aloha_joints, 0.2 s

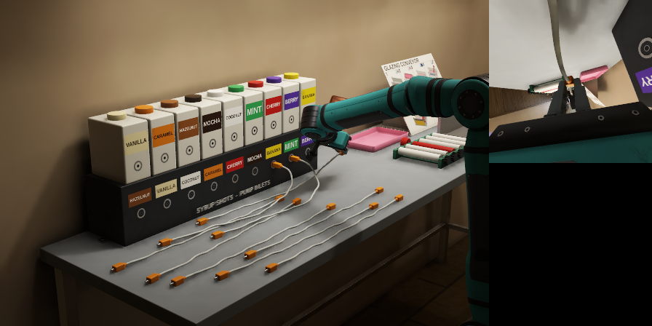R joints 19 3 107 -59 66 104, 627 -378 96, -4 -81 -58, 99 -10 8, 14. Camera -175 1549 700, 49 -82 -30, -86 -51 -2
[0.330, 0.047, 1.870, -1.033, 1.147, 1.808, 0.13]

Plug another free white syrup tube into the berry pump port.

[0.370, -0.065, 1.974, -1.060, 0.796, 1.547, 0.07]
